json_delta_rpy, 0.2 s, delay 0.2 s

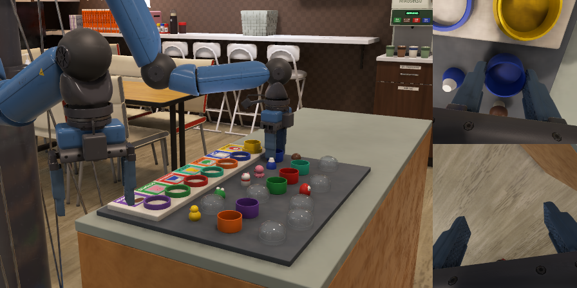R 515 -251 940, 0 0 -100, 56 83 0, 94. L 471 445 837, 0 0 -100, 0 100 0, 47. Base. Camera 1062 -729 1226, -54 80 -27, 83 56 -1

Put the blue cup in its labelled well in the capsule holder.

{"left": {"position": {"x": -0.4, "y": -1.0, "z": 1.3}, "grip": 0.47}}
